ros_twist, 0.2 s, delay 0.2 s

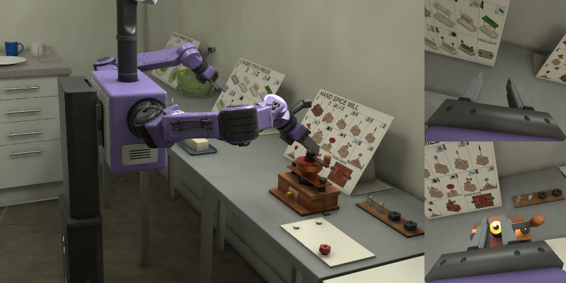R 591 -228 189, 76 5 -65, 7 -100 0, 26. L 533 413 238, 73 10 -67, 14 -99 0, 52. Base. Camera -345 -1723 784, 35 88 -32, 93 -36 3

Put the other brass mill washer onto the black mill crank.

right_twist: {linear: {x: 0.000, y: 0.003, z: 0.001}, angular: {x: 0.00, y: 0.00, z: 0.00}}
right_gripper: {position: 0.043}
left_twist: {linear: {x: 0.000, y: 0.000, z: 0.000}, angular: {x: 0.00, y: 0.00, z: 0.00}}
left_gripper: {position: 0.052}
cmd_vel: {linear: {x: 0.000, y: 0.000}, angular: {z: 0.00}}
